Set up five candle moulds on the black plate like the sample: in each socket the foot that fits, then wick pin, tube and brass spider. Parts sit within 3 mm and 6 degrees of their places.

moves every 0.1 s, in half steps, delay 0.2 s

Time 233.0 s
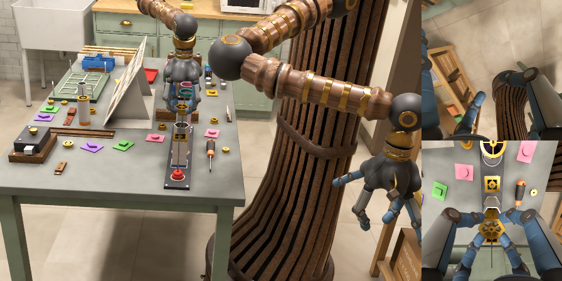C528 R486662621500600500571500430045t500467678i532500678m500532678r467499678e443584716 L608660471500600500411500455045t500533679i645500658m500468679r354500658e517581520

R502512500
R501518504
R501522506
R501526506
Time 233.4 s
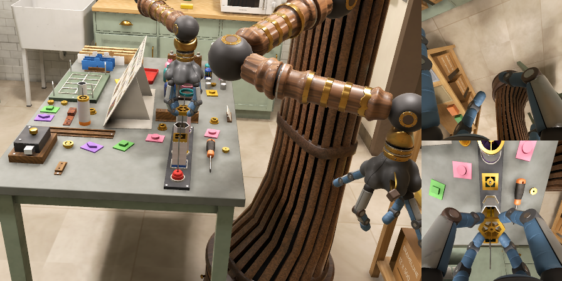C528 R486664620500600501571500430045t500467678i532500678m500532678r467499678e444586715 L608660471500600500411500455045t500533679i645500658m500468679r354500658e517581520

R499530506
R499532506
R499530508
R499522506
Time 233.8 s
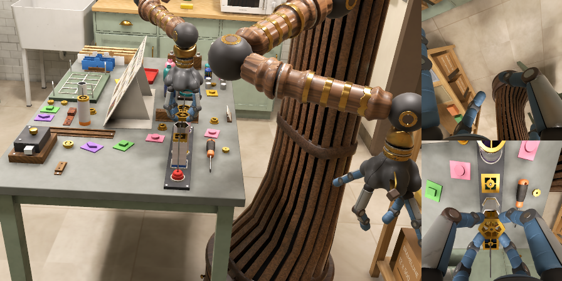C528 R486671621500600501571500430045t500467678i532500678m500532678r467499678e445590716 L608660471500600500411500455045t500533679i645500658m500468679r354500658e517581520

R501516504i480498490m498482492r517503492
R503512504e499500496
R503510504
R500504502
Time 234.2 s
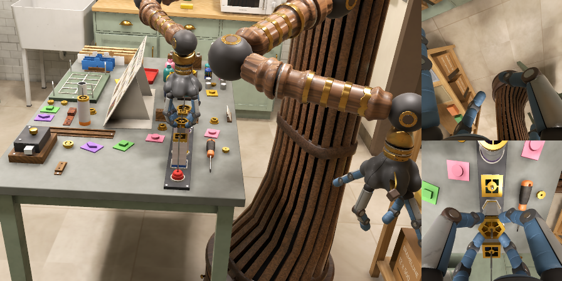C528 R486676621500600500571500430045t500467678i532500678m500532678r467500678e446592716 L608660471500600500411500455045t500533679i645500658m500468679r354500658e517581520

hold
hold
hold
Rt500506497i490499495m499491496r509501496
Rt500499500i499500500m500499500r501500500
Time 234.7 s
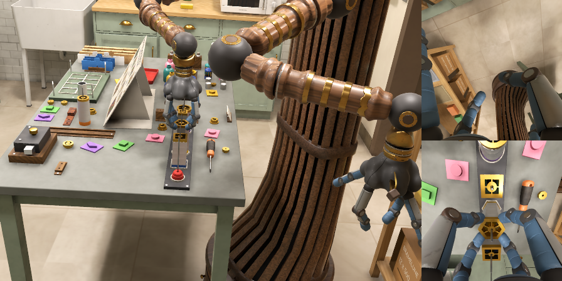C528 R485677621500600500571500430046t500467678i533500678m500533678r467499678e445592716 L608660471500600500411500455045t500533679i645500658m500468679r354500658e517581520

Ri501500500m500501500r499500500
R500494502t500499500i501500500m500502500r499500500
R498474502t500498500i502500500m500502500r498500500
R492452503t500497500i502500500m500502500r498500500
R470434504i503500500m500503500r497500500
R442428507t500498500i504500500m500504500r497501500
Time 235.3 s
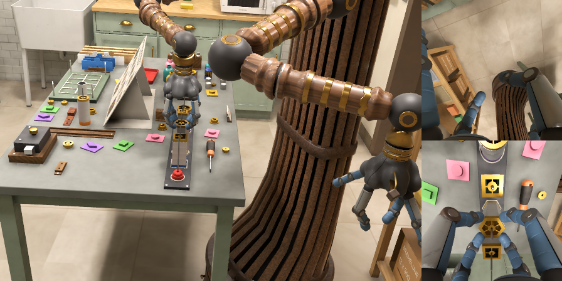C528 R485673621500600500571500430051t500464678i535500679m500535678r465499678e445589717 L608660471500600500411500455045t500533679i645500658m500468679r354500658e517581520

R421438510t500498500r497501500
R405454512e493458535
R399470517e497464533
R398478521i501500500e499470533
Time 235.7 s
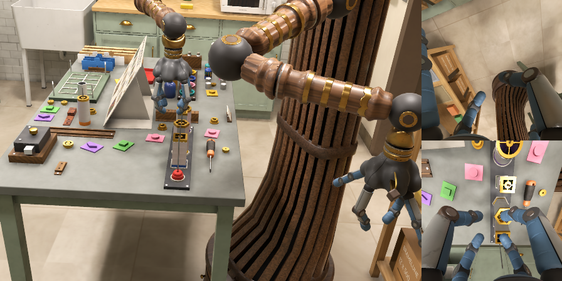C528 R471660622500600500571500430058t500461678i539500679m500539678r461500679e443579723 L608660471500600500411500455045t500533679i645500658m500468679r354500658e517581520

R399484525
R400488531
R400492537
R401496543
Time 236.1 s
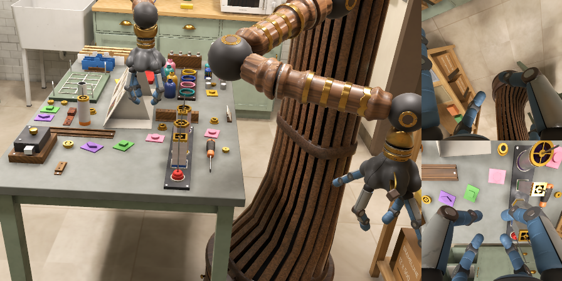C528 R448656626501600500571500430059t500461678i540500679m500539678r461500679e443575731 L608660471500600500411500455045t500533679i645500658m500468679r354500658e517581520

R404500549e504488528
R407500553e506490529
R410502558e506492527
R417504563
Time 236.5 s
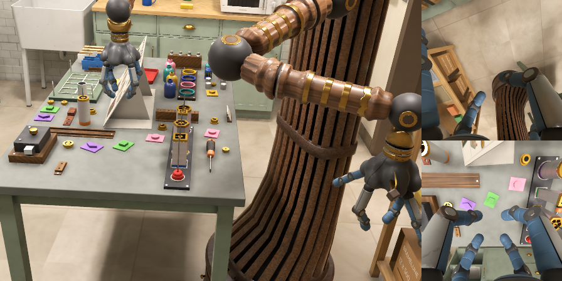C528 R426655635501600501571500430059t500461678i540500679m500539678r461500679e444572739 L608660471500600500411500455045t500533679i645500658m500468679r354500658e517581520

R420506571
R425504576
R430506583e511496533
R434506585e513498534
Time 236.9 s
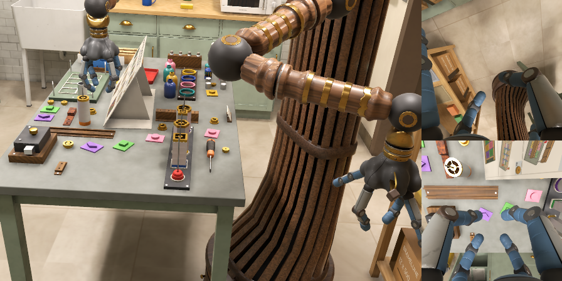C528 R407656649501600500571500430059t500461678i540500679m500539678r461500679e447572746 L608660471500600500411500455045t500533679i645500658m500468679r354500658e518581520

R440506588e513502532
R447510591500502502500e516502536
R450510595e515500534
R454512600e520504537
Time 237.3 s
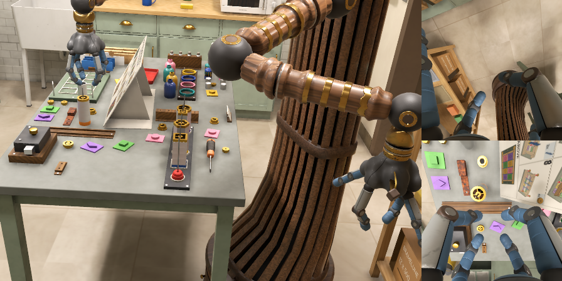C528 R392658667501600500571500430059t500461678i540500679m500539678r461500679e450572755 L608660471500600500411500455045t500533679i645500658m500468679r354500658e518581520

R461514601e520508535
R467518600e522510535
R471520600e519512530
R473524601e518512528
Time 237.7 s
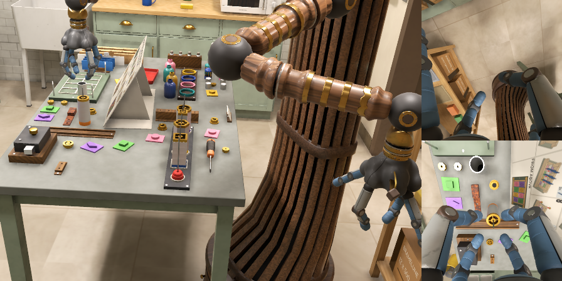C528 R381662691500600500571500429059t500461678i540500679m500539678r461500679e454573764 L608660471500600500411500455045t500533679i645500658m500468679r354500658e518581520

R478534596e518518524
R485542585e517526518
R493548558e509528505
R499546531e503524495
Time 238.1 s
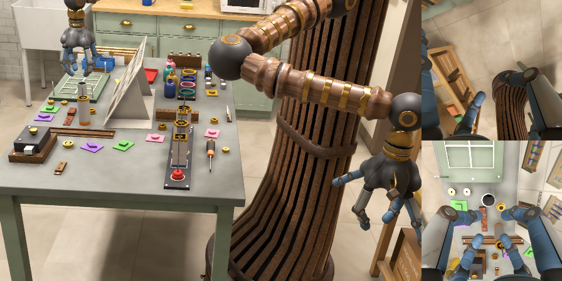C528 R376668710500600500571500429059t500461678i540500679m500539678r461500679e459577771 L608660471500600500411500455045t500533679i645500658m500468679r354500658e518581520

R500526510e499514492
R502506502
hold
hold
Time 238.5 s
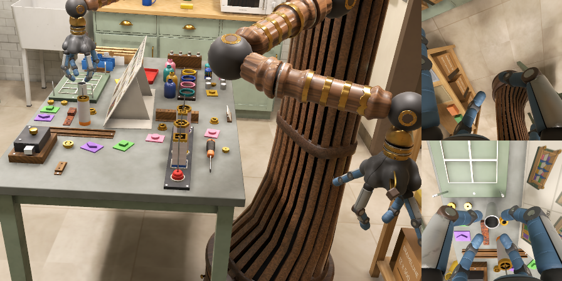C528 R375676716500600500571500429059t500461678i540500679m500539678r461500679e460580772 L608660471500600500411500455045t500533679i645500658m500468679r354500658e517581520

hold
hold
R502498498
hold
hold
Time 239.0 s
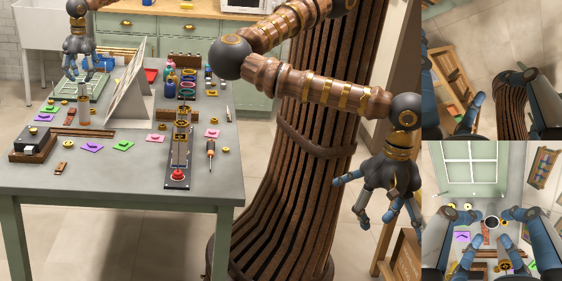C528 R375676716500600500571500429059t500461678i540500679m500539678r461500679e460580772 L608660471500600500411500455045t500533679i645500658m500468679r354500658e517581520

hold
R502512500t500504500i495500500m500496500r504500500
R502526500
R504536499r504500500
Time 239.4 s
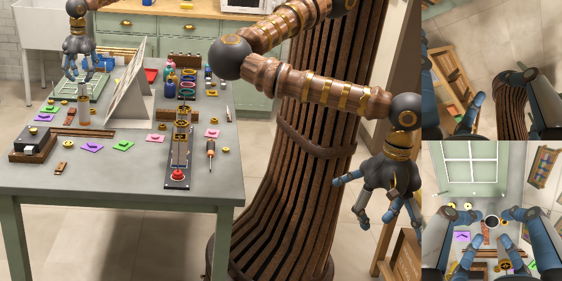C528 R375676716500600500571500429059t500461678i540500679m500539678r461500679e460580771 L608660471500600500411500455045t500533679i645500658m500468679r354500658e517581520

R502536500i496500499m500497499r503500499
R502530500t500506498i490500496m500491496r510500496
R502518500t500501500i497500499m500498499r502500499
R502506502t500505498i492500497m500492497r508500497
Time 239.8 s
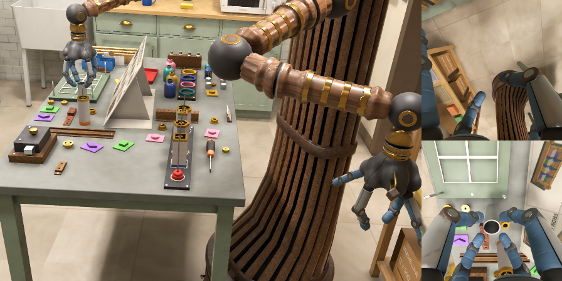C528 R375685715500600500571500429048t500466678i532500678m500533677r467500677e460585769 L608660471500600500411500455045t500533679i645500658m500468679r354500658e517581520

Rt500498501i502500502m500503502r497500502
Rt500504499i495500499m500496499r505500499
R502498500t500497502i506500503m500505503r494500503
Rt500499502i501500502m500502502r498500502
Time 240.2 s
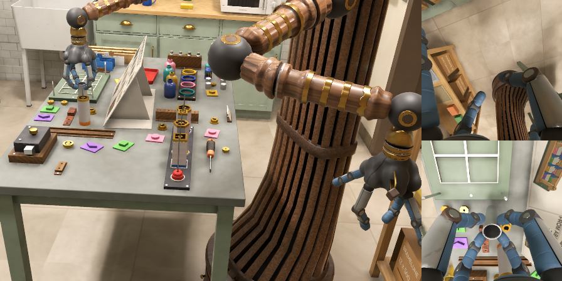C528 R375686715500600500571500429043t500468677i529500677m500530677r470500677e460586769 L608660471500600500411500455045t500533679i645500658m500468679r354500658e518581520

Rt500504502i499500502m500497502r503500502
Rt500510501m500491501r509500501
Rt500506500i494500500m500495500r505500500
Rt500503500i494500500r506500500
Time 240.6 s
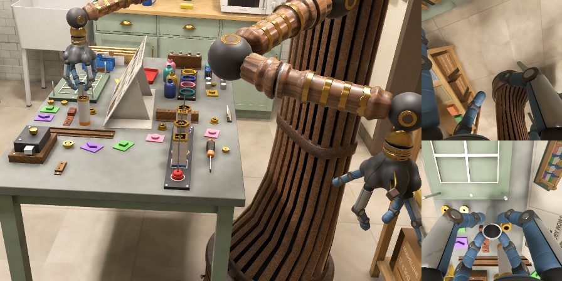C528 R375686715500600500571500429035t500473680i529500679m500528680r473500680e460586769 L608660471500600500411500455045t500533679i645500658m500468679r354500658e517581520

Rt500505497i494500497m500494497r506500497
Rt500511495i487500493m500485493r514500493
Rt500512494i485500491m500483492r516500491
R502494500
R504472499e496482501
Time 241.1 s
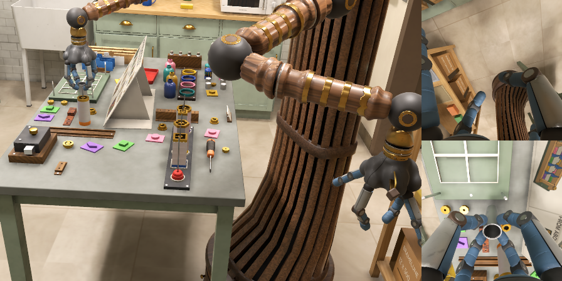C528 R375686715500600500571500429033t500475679i527500679m500527679r475500679e460586769 L608660471500600500411500455045t500533679i645500658m500468679r354500658e517581520

R508446497e495468507
R516420483i484500492m500483491r516500492e498456512
R529408467t500512494m500482491r517500491e498454512
R541410451t500513493i481500491m500480490r519500490e497458509
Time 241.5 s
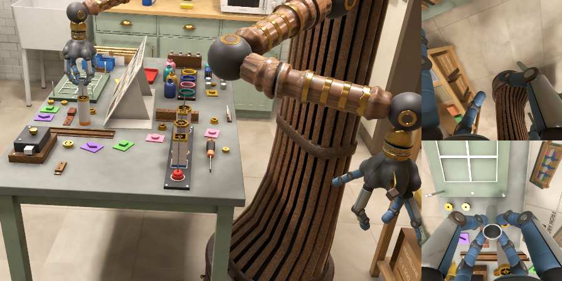C528 R377673712499600500570501429032t500475679i527500679m500527679r475500679e460579772 L608659471500600500411500455045t500533679i645500658m500468679r354500658e518581520

R550420440t500515492i479501489m500478489r521500489e494464501
R556432431e493470497
R560440426e491474491
R561448422t500514493m500479489e488478486
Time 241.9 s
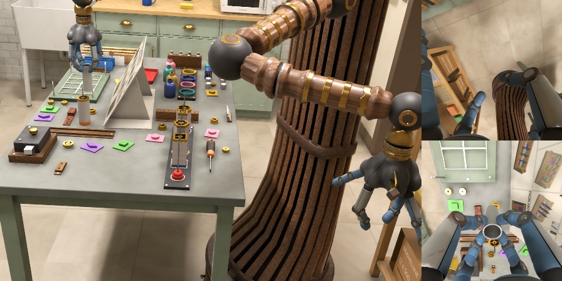C528 R387658701499600501570501429032t500475679i527500679m500527679r475500679e460571774 L608660471500600500411500455045t500533679i645500658m500468679r354500658e517581520

R563452420e482482476
R566460417e479488471
R566462417e479486471
R568466417e477486465
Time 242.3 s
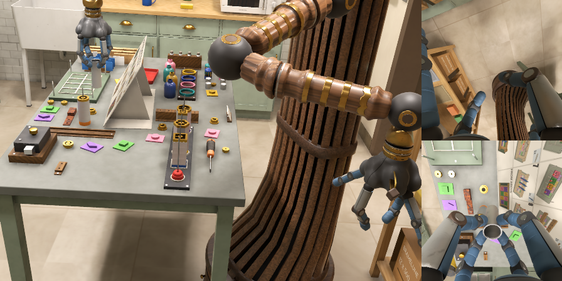C528 R402647682499600501570501429032t500475679i527500679m500527679r475500679e458566771 L608660471500600500411500455045t500533679i645500658m500468679r354500658e517581520

R568468417e473492456
R568472417e472494452
R568474417e472494448
R568476415e471494444
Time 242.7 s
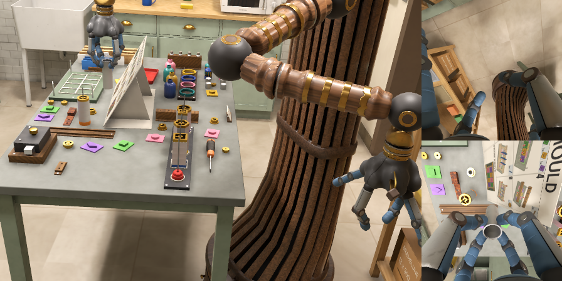C528 R415641666499600501570501429032t500475679i527500679m500527679r475500679e453563763 L608660471500600500411500455045t500533679i645500658m500468679r354500658e517581520

R568476417e470492436
R568476417e472496433
R568476417e473496429
R568476417e474492423
